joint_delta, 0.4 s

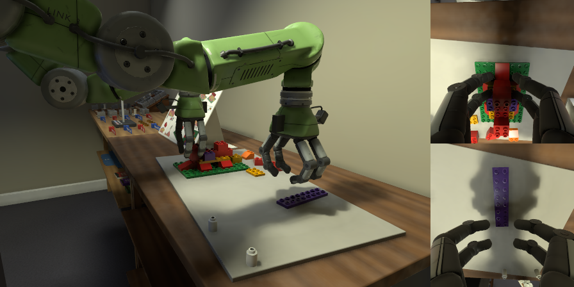R joints -7 -8 68 41 136 125 -137, 525 -145 815, 0 0 -100, 18 -98 0, 36, tips 18 -26 131, 18 26 130, -18 26 131, -18 -26 131. L joints -9 -29 58 83 121 146 42, 403 145 818, 0 0 -100, -3 100 0, 32, tips 18 24 147, 18 -23 147, -18 -27 147, -18 27 147. Torso joints 682. Base. Camera 174 -596 1018, 37 90 -23, 93 -38 0

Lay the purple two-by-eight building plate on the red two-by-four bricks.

R500500500500500500500499t500500500i500500500m500500500r500500500 L499499503499497503498511t500505499i500494499m500498500r500502500 B500500500
